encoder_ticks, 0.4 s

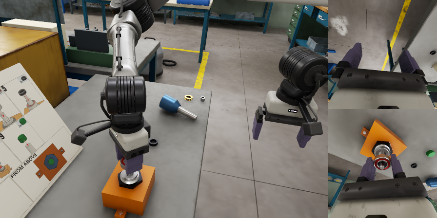R joints 49 41 -64 67 64 -76 -113, 574 -370 916, 0 0 -100, -71 -71 0, 41. L joints 46 9 -71 90 46 -98 70, 447 -35 968, 0 0 -100, 0 -100 0, 94. Torso joints 512. Camera 960 -215 1319, -83 -17 -53, -23 97 4
2604,2519,1321,2809,2774,1188,760,41,2570,2150,1245,3075,2573,932,2848,94,512

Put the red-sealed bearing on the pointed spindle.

2589,2494,1317,2758,2765,1222,739,31,2570,2150,1246,3074,2573,933,2848,94,512
